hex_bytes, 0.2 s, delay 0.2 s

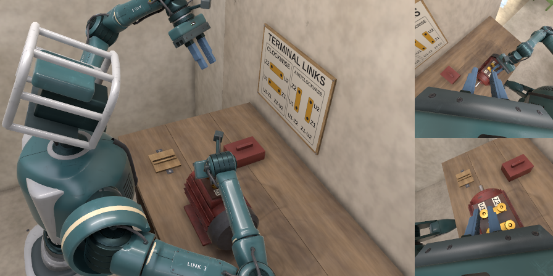R 8 855 858, -14 74 65, 98 0 22, 18. L 1 560 986, 50 78 -37, -59 -1 -81, 29. Base. Camera 1074, 0 65 76, 100 0 0

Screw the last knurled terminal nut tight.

8038028008217BB7E2BD6800800800800800800BD3800800800
